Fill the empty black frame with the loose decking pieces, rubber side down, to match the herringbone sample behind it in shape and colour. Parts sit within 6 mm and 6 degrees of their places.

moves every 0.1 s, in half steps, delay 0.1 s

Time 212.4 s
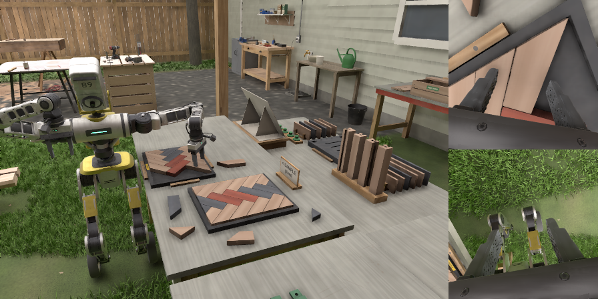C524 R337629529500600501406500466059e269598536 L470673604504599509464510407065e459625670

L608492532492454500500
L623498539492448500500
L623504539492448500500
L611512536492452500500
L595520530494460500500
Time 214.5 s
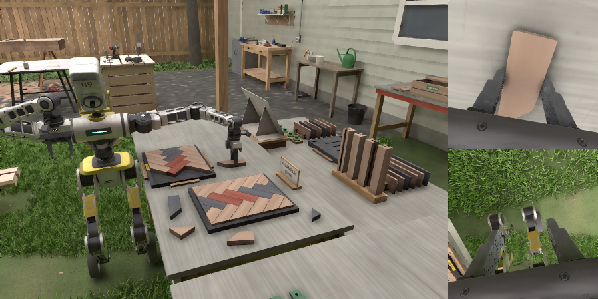C524 R337629529500600501406500466059e270598536 L512679617500600500525500403048e460626667

L481446493500504500500e499506504
L460446482502508499500
L431460469504516499500
L406476461504522499500
L393488457504524499500
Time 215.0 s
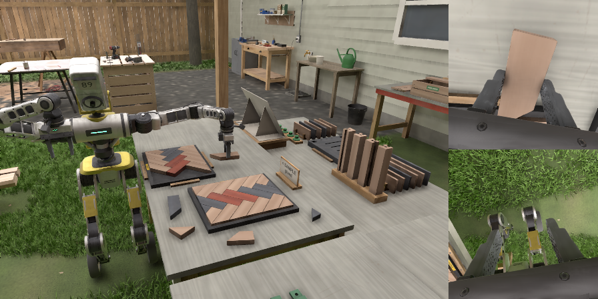C524 R337629529500600501406500466059e270597536 L497667610502600502514502401048e459626670

L390496456502524501500
L390500454502524501500
L390500454504524501500
L390500454504524501500
L392500453505524503500
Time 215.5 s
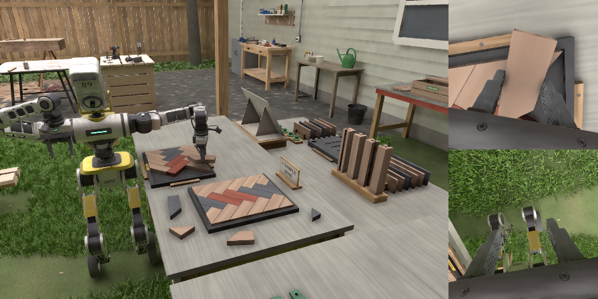C524 R337629529500600501406500466059e270597536 L467667598504600505491505401048e461627666

L392500453505524503500
L390500454504524501500
L390500454504524501500
L392502455503524503500e514528392
L401508459503522503500e506510401
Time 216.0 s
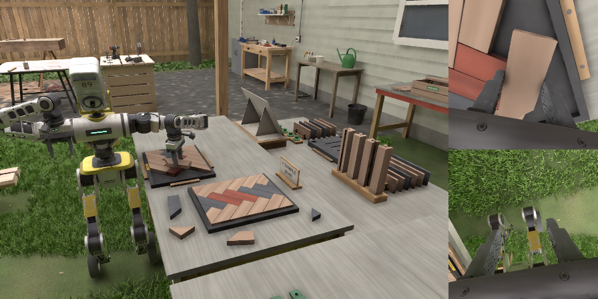C524 R337629529500600501406500466059e270597536 L437667586504600508468509406048e467636641

L416514465502518501500e499494413
L441516475502512501500e499490442
L465514487502508501500e497492466
L484508494e498496484
Le499494496
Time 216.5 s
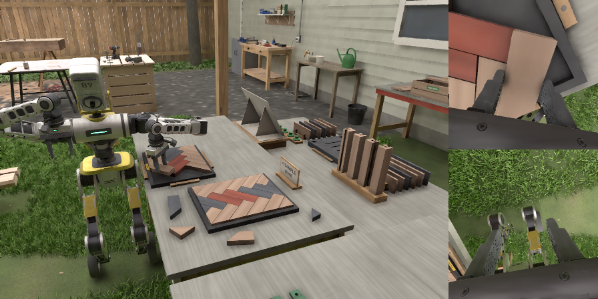C524 R337629529500600501406500466059e270597536 L422670580505599510458511410048e466635627

hold
hold
L500500500
L499506498
L499522498
L500534500
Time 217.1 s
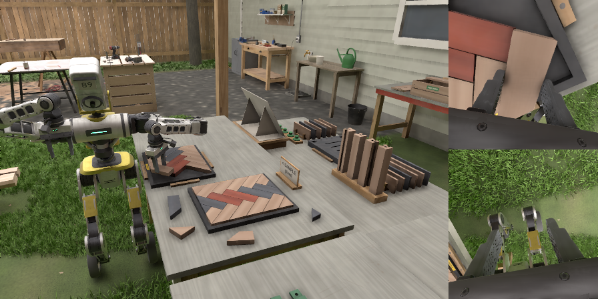C524 R337629529500600501406500466059e270598536 L422672580505599510458511410048e466635627

L501532504
L500522506
L499510504
hold
hold
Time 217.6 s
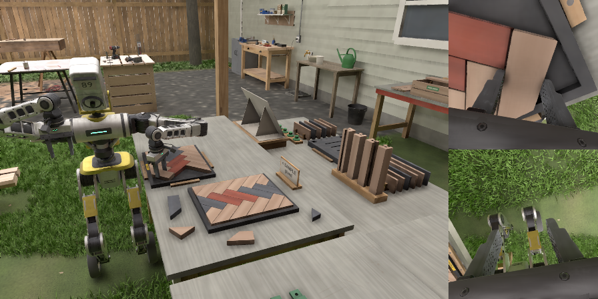C524 R337629529500600501406500466059e270598536 L422678581505599510458511410048e466637629

L500500500500500500510
L500500500500500500509
hold
hold
L500498500
L500486500
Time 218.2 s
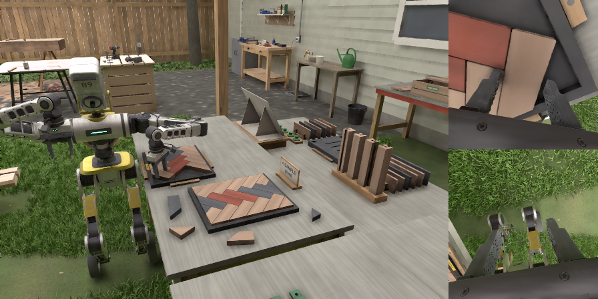C524 R337629529500600501406500466059e270598536 L422678581505599510458511410057e466637629

L501472496500502500508
L508472477499510502500
L519478455499520502500e497488476
L533486423497534505500e493484458
L543492393496546507500e491480446
